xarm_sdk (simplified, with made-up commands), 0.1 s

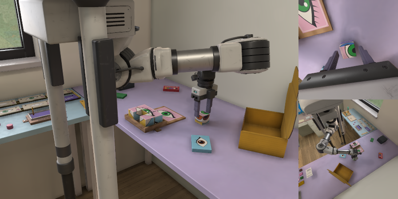R 698 63 50, 1 0 -100, 100 -1 1, 62. Base. Camera -103 -607 521, 56 74 -38, 80 -60 1
arm.set_servo_cartesian([698.1, 62.8, 50.4, 179.6, 0.0, 89.2])
arm.set_gripper_position(479)
base.move(0.0, 0.0, 0.0)

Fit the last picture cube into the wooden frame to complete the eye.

arm.set_servo_cartesian([697.9, 62.7, 50.2, 179.6, -0.1, 89.2])
arm.set_gripper_position(301)
